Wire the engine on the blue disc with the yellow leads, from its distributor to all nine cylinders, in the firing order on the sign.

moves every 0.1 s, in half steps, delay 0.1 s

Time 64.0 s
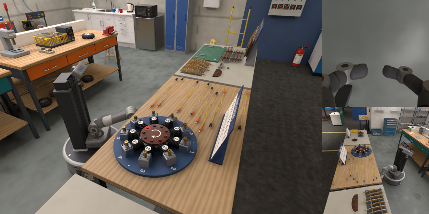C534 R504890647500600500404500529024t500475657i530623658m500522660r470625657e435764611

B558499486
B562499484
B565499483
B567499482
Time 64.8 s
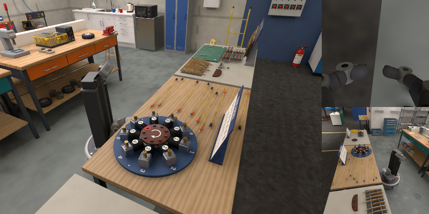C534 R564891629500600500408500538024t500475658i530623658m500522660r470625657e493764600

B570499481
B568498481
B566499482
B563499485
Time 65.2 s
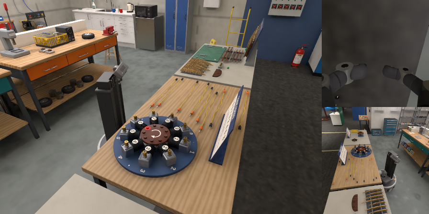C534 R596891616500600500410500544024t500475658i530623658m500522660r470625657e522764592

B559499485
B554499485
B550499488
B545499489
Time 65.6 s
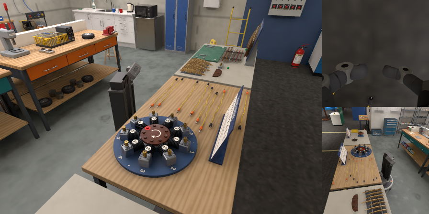C534 R622891605500600500412500548024t500475657i530623658m500522660r470625657e546764584

B539499490
B533499492
B526500494
B519500496
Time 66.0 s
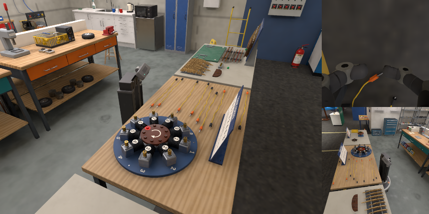C534 R638891597500600500414500551024t500475658i530623658m500522660r470625657e561764579

B512500497
R500500498 B506500498
hold
hold
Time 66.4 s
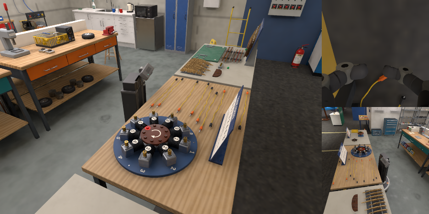C534 R642891595500600500414500551024t500475658i530623658m500522660r470625657e564764578

R489500518 B500500500
R475502539500502502500
R466502557503504504500
R463504568503506504500
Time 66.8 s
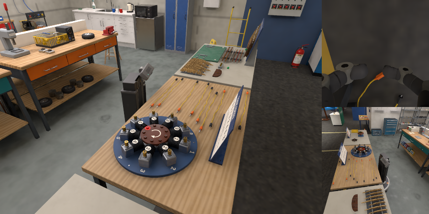C534 R639891601499600500415499552024t500475657i530623658m500522660r470625657e563761581

R469504577502506502500
R480506581500506502500
R494506582500506502500
R505508582502506502500
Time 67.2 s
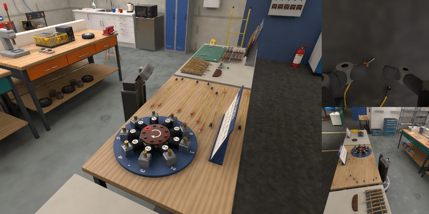C534 R633892618498600501417497556024t500475658i530623658m500522660r470625657e564761590

R514506581502508500500
R518510580500508500500
R521512573500506500500
R522516567500504500500
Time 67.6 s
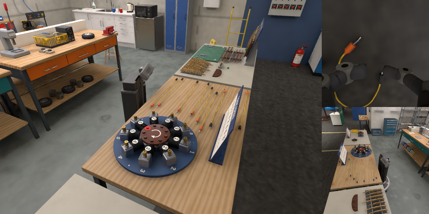C534 R636894636497600502420496560024t500475657i530623658m500522660r470625657e567768601

R523520563500504500500
R523524559500504498500
R524524553502504498500
R523524549
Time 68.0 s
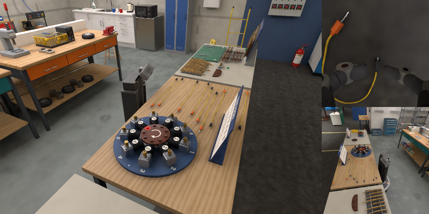C534 R641899650497600502422497563024t500475657i530623658m500522660r470625657e569778611

R519522539500502500500
R514516530
R507508517
R503502506
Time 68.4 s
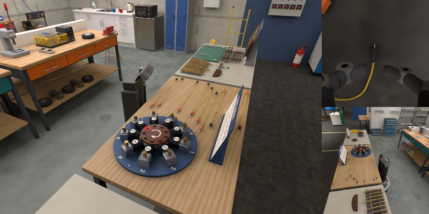C534 R645903658497600502423496564024t500475658i530623658m500522660r470625657e570787616

hold
hold
R497510496
R494522491502502500500
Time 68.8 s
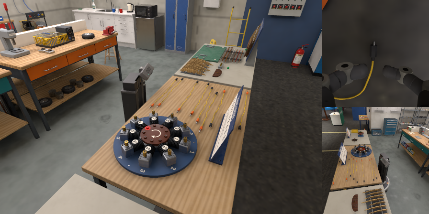C534 R645903658497600502423497564024t500475657i530623658m500522660r470625657e570787616

R492532487
R490536488
R490534490500502498500
R494524491
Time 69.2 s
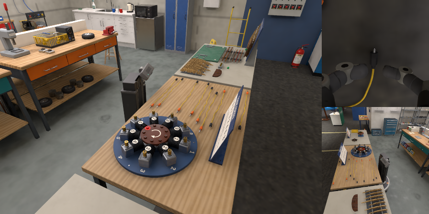C534 R643911655497600503424496565024t500475657i530623658m500522660r470625657e571789614

R497510494
hold
hold
R500500500
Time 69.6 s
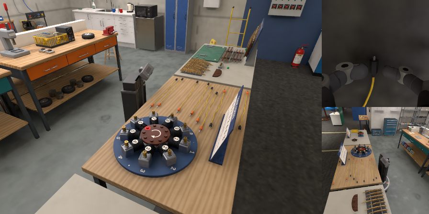C534 R643913654498600503424497565024t500475657i530623658m500522660r470625657e571789614

hold
R500504500
R500508500
R500512500
R500512500
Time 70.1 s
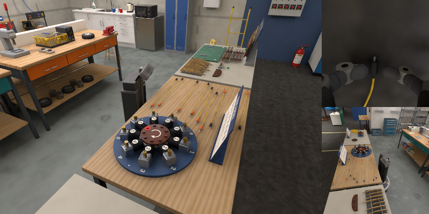C534 R643914654498600503424497565024t500475658i530623658m500522660r470625657e571791614

R500512500
R500512500
R500512500
R500510500
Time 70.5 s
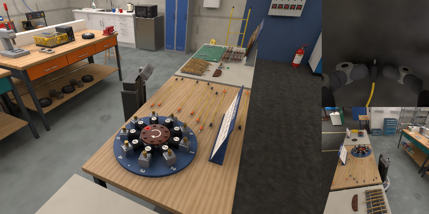C534 R643917654498600502424497565023t500476657i530623658m500522660r470625657e571793614

R500512500
R500500500t500499502
Rm500500501
hold
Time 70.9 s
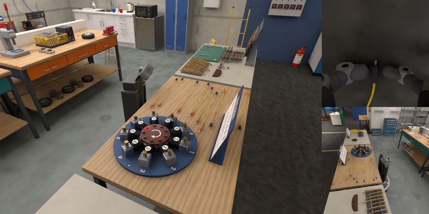C534 R643917654498600502424497565024t500476657i530623658m500523660r470625657e571793614

Rt500498502
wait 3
R500500500t500503501m500496500
Rt500504501m500495500
Rt500504500m500495500
R498502502t500504500m500495500
Rt500503500m500495500
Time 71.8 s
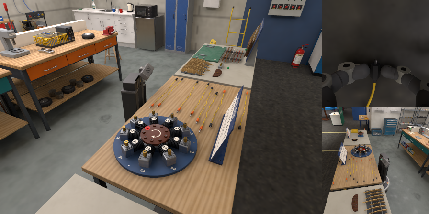C534 R643917654498600502424497565016t500479658i530623658m500518660r470625657e571793614

Rt500503500m500495500
Rt500499499i500501499m500498499
Rt500501498i500499500m500495497r500497503
Ri500497503m500496497r500494505
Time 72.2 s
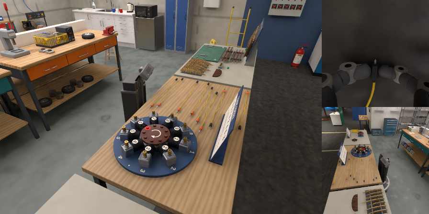C534 R643917654498600502424497565012t500479658i530622659m500515660r470624657e571793614

Rt500504499i500497503m500495498r500493506
Ri500498502r500492506
Rr500493506
Rt500503499i500498501r500494505
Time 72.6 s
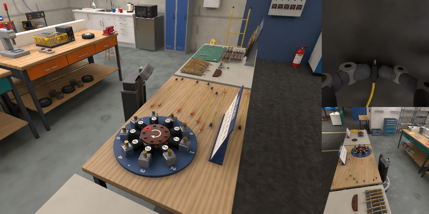C534 R643917654498600502424497565011t500480657i530618663m500515660r470616664e571793614

Rr500496503
R500496500r500501499
R500492498i500497502
R494480489498500502500t500503499i500498501m500495498r500501499
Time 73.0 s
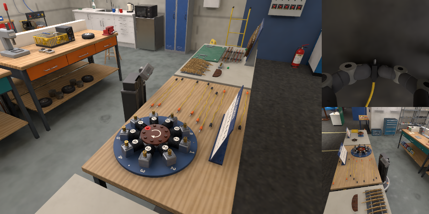C534 R643916654498600503424497565009t500481657i530616664m500513660r470615665e571792614

R488468478t500503499
R482460469496500503500m500496498
R479458463497500505500t500504499i500499501m500495498r500499501
R478458457497502505500t500505498i500498502m500494497r500498502
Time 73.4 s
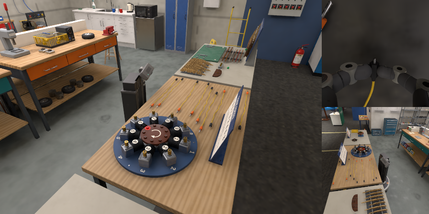C534 R639908648496600501424496565008t500482658i530614665m500513660r470615665e570782610

R477460451495502505500i500497502m500493497r500497502
R474466446495502505500t500505497i500497502m500491496r500499501
R475470438497504505500t500506497i500497502
R475474431497506505500i500497502m500490495r500499500
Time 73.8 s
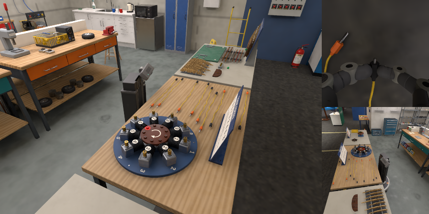C534 R633900636493600498426496567007t500482658i530611667m500513660r470614666e568770603

R477478427497508505500t500507496i500497502m500489494r500501499
R478480425496508503500t500508496i500496502m500488494r500500499
R482480424496506503500i500496502m500487493r500496502
R490482423497506505500t500509496i500496502r500494504
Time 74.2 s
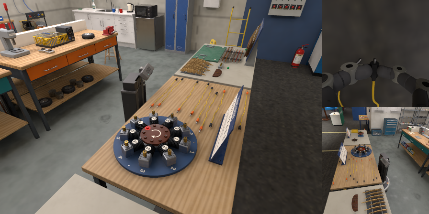C534 R629896619491600496430497571007t500482658i530606670m500513660r470612667e565762594

R498484421496508503500t500509495i500497502m500486492r500492505
R509488423496508503500i500497502m500485492r500493504
R521490423496506503500
R529492426496506501500t500510494i500497502m500484490r500495503
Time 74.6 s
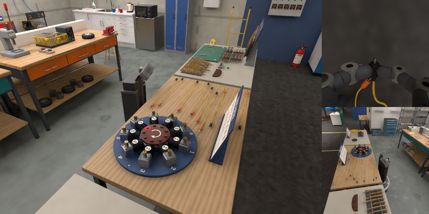C534 R630893602489599494434497575007t500483658i530603672m500512660r470604672e564761586

R534494429494506501500t500511494i500496502m500483490r500496502
R530496442494506501500i500496502m500483489r500496502
R522498455t500512493i500496502m500482489r500496502
R514498475
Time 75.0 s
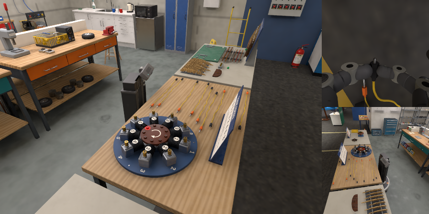C534 R637892589488599492437499577006t500483658i530599674m500512660r470599674e565765583

Ri500497502m500481488r500496502
hold
hold
Ri500498501
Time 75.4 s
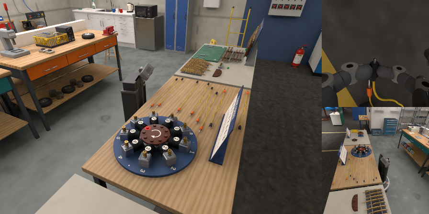C534 R637892587488599492437499577006t500483658i530596676m500512660r470596676e565766582

B497500501
B491500503
B483500505
B476500506
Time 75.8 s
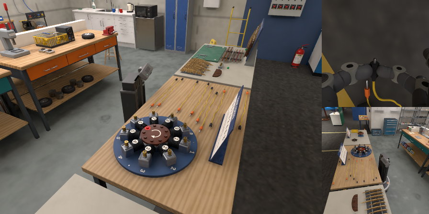C534 R634892590488599492436499577006t500483658i530595676m500512660r470596676e562766584

B470500508
B464500511
B458499513
B452499514
